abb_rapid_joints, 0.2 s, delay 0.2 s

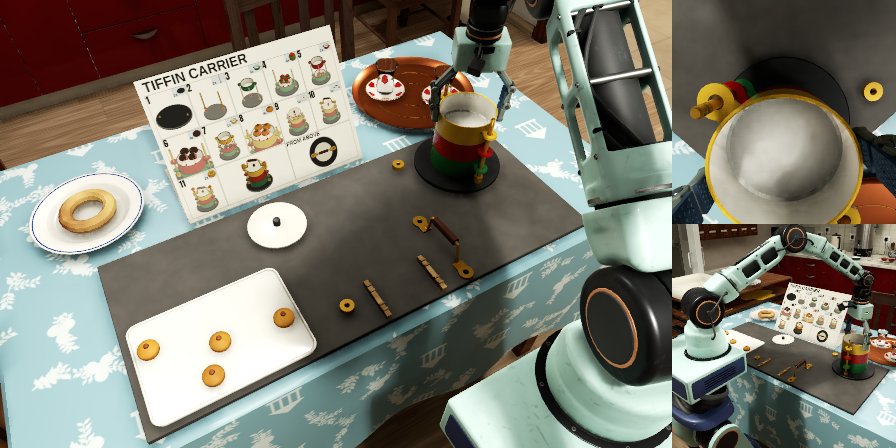R joints 18 55 -13 68 12 57 -2, 599 -269 152, 1 -1 -100, 50 87 -1, 119. Torso joints 392. Base. Camera -45 368 829, 58 -29 -76, -47 -88 -2
MoveAbsJ [18.0,54.9,-12.9,68.3,11.9,57.3,-2.0], vmax, fine, tool0;
g_MoveTo 119.2;
Set_torso [392.2];
Set_base [0.0,0.0,0.0];

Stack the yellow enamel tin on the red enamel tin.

MoveAbsJ [18.6,55.6,-12.5,67.1,12.2,58.3,-2.3], vmax, fine, tool0;
g_MoveTo 138.0;
